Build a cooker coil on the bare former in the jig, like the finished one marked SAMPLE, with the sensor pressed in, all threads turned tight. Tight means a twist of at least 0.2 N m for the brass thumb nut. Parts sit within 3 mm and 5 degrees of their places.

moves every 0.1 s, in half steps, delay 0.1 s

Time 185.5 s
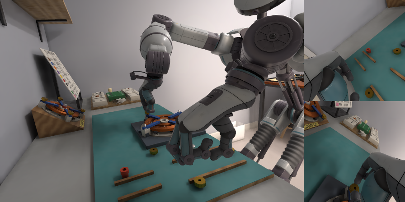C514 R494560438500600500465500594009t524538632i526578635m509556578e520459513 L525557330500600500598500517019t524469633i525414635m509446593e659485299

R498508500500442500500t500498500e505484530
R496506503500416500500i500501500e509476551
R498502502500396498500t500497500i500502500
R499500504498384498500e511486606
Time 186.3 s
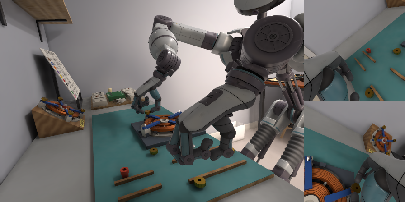C514 R493561438501600502402501480014t524534633i526581635m509555582e526455546 L525557329500600500598500517019t524469633i525414635m509446593e659485299

R498500500496406501500m500500508e520514586
R498498500496416499500m500499506
R498498498496430499500m500499504e517484532
R498500498496444499500m500500503
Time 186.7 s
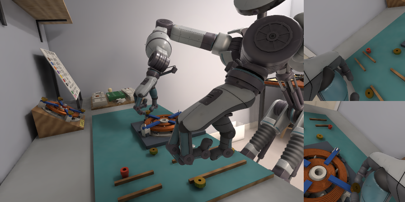C514 R492561438500600502431501428013t524534633i526581635m509554590e529455558 L525557330500600500598500517019t524469633i525414635m509446593e659485299

R500498498498450498500
R498500498498452498500m500500502e499518518
R498498498498454498500e492554536
R498502500498452498500e483596545
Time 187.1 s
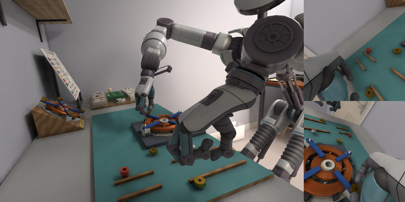C514 R492561437499600501459501409013t524534633i526581635m509554592e529458561 L525557329500600500598500517019t524469633i525414635m509446593e659485299

R498500498498450498500e481614542
R498500498498448498500t501501500e483608531
R500500498498448498500
R502502498500446498500
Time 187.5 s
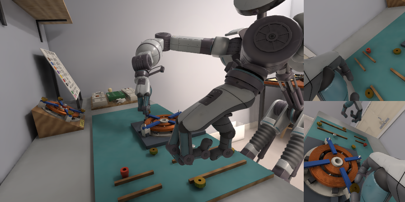C514 R492561437499600500494500400013t524535633i526581635m509554592e526479567 L525557330500600500598500517019t524469633i525414635m509446593e659485299

R502500498500436498500
R502500498500426498500e478552463
R500502498500418498500
R501502496502406500500e468540420
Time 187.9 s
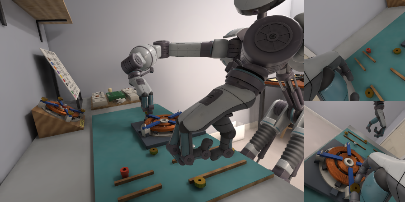C514 R492561437499600499543500410012t525535633i526581635m509554592e521490561 L525557330500600500598500517019t524469633i525414635m509446593e659485299

R503502495502392500500e467528398
R503498495502384498500
R503498495502382498500e473508375
R504502497504380499500e481486373
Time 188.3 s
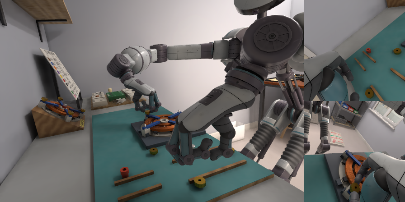C514 R493561437500600498595500468012t525535633i526581635m509554592e515495540 L525557329500600500598500517019t524469633i525414635m509446593e659485299

R504498499504380501500e489474384
R504498499504380501500e495478399
R504500501504380501500i499500500e498484415
R504500501504380501500e505454432
